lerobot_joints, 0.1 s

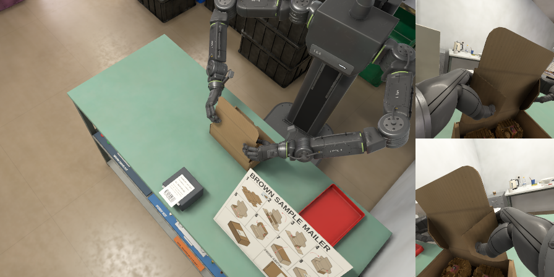R joints 72 67 -93 102 50 0 92, 582 -202 965, 22 84 -49, 97 -16 16, 28, tips 12 23 103, 18 62 105, 3 65 105, -10 63 102, -23 64 92. L joints 89 27 -115 82 68 9 87, 609 -51 966, -10 -87 -49, -96 21 -17, 31, tips 12 -20 104, 17 -63 105, 3 -65 104, -11 -64 102, -23 -64 92. Torso joints 707. Base. Camera 1203 162 2084, -40 -27 -88, -63 78 4
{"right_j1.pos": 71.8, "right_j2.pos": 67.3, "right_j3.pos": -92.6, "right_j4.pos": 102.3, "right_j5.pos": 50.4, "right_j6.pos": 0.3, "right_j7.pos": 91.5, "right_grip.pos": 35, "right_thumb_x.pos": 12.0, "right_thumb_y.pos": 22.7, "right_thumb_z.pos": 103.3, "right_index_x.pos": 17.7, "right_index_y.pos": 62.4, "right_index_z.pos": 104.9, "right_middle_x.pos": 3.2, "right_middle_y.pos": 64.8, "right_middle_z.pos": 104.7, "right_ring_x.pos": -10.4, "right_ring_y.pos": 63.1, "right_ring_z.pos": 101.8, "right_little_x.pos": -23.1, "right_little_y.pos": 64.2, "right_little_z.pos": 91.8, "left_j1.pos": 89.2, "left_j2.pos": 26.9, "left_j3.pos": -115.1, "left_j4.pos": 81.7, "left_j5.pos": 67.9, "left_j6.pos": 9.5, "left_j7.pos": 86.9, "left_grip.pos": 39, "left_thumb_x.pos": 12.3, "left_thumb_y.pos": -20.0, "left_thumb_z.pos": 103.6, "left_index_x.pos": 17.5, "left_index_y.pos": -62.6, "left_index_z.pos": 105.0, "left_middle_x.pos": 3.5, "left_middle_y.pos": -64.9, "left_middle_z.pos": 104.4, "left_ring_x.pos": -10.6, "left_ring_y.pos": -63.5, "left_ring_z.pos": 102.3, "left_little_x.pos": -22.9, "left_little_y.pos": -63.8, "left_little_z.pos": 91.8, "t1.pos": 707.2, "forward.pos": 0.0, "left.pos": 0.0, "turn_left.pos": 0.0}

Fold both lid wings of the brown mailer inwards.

{"right_j1.pos": 72.3, "right_j2.pos": 66.2, "right_j3.pos": -92.9, "right_j4.pos": 101.9, "right_j5.pos": 50.6, "right_j6.pos": -0.1, "right_j7.pos": 91.3, "right_grip.pos": 25, "right_thumb_x.pos": 13.1, "right_thumb_y.pos": 26.7, "right_thumb_z.pos": 103.3, "right_index_x.pos": 17.7, "right_index_y.pos": 56.4, "right_index_z.pos": 104.9, "right_middle_x.pos": 3.2, "right_middle_y.pos": 59.8, "right_middle_z.pos": 104.7, "right_ring_x.pos": -10.4, "right_ring_y.pos": 57.7, "right_ring_z.pos": 101.8, "right_little_x.pos": -22.9, "right_little_y.pos": 59.6, "right_little_z.pos": 91.8, "left_j1.pos": 90.2, "left_j2.pos": 25.3, "left_j3.pos": -116.5, "left_j4.pos": 80.8, "left_j5.pos": 67.8, "left_j6.pos": 9.7, "left_j7.pos": 88.2, "left_grip.pos": 24, "left_thumb_x.pos": 13.3, "left_thumb_y.pos": -28.0, "left_thumb_z.pos": 102.6, "left_index_x.pos": 17.5, "left_index_y.pos": -57.5, "left_index_z.pos": 104.7, "left_middle_x.pos": 3.5, "left_middle_y.pos": -59.9, "left_middle_z.pos": 104.4, "left_ring_x.pos": -10.6, "left_ring_y.pos": -57.5, "left_ring_z.pos": 102.3, "left_little_x.pos": -22.9, "left_little_y.pos": -58.8, "left_little_z.pos": 91.8, "t1.pos": 707.2, "forward.pos": 0.0, "left.pos": 0.0, "turn_left.pos": 0.0}
